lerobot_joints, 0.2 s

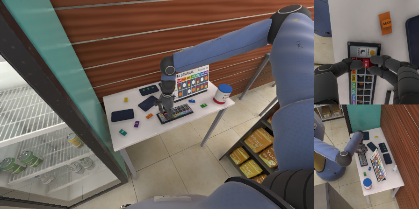R joints 101 39 -118 120 -67 -4 157, 628 -184 18, 1 1 -100, 98 20 1, 16, tips 0 -20 155, 15 17 157, -15 18 157. Torso joints 644. Base. Camera 131 -22 686, 66 -14 -74, -21 -98 0
{"j1.pos": 100.9, "j2.pos": 39.0, "j3.pos": -118.4, "j4.pos": 120.2, "j5.pos": -66.9, "j6.pos": -3.7, "j7.pos": 156.9, "grip.pos": 10, "thumb_x.pos": 0.0, "thumb_y.pos": -20.3, "thumb_z.pos": 155.1, "index_x.pos": 15.2, "index_y.pos": 17.4, "index_z.pos": 157.1, "middle_x.pos": -15.2, "middle_y.pos": 18.3, "middle_z.pos": 157.2, "t1.pos": 643.7, "forward.pos": 0.0, "left.pos": 0.0, "turn_left.pos": 0.0}

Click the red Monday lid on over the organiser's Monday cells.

{"j1.pos": 100.7, "j2.pos": 38.9, "j3.pos": -118.5, "j4.pos": 120.2, "j5.pos": -67.1, "j6.pos": -3.7, "j7.pos": 157.0, "grip.pos": 8, "thumb_x.pos": 0.0, "thumb_y.pos": -18.0, "thumb_z.pos": 156.9, "index_x.pos": 15.2, "index_y.pos": 16.3, "index_z.pos": 158.9, "middle_x.pos": -15.2, "middle_y.pos": 17.1, "middle_z.pos": 158.9, "t1.pos": 642.5, "forward.pos": 0.1, "left.pos": 0.0, "turn_left.pos": 0.0}
